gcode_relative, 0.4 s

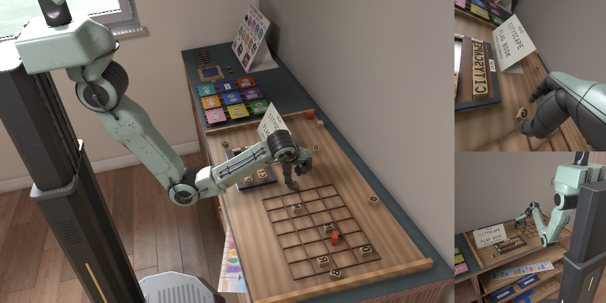R 609 -9 897, 0 0 -100, 70 71 0, 31, tips 20 22 148, 20 90 150, 8 52 89, -14 48 80. Base. Camera 280 -1024 1802, 9 81 -58, 98 -19 -12

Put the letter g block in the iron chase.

G91 G1 X-0.7 Y-0.4 Z-17.6 A0.0 B0.0 C1.0 S22.9
M100 (thumb) -0.2 4.4 0.0
M100 (index) 0.1 -4.9 0.0
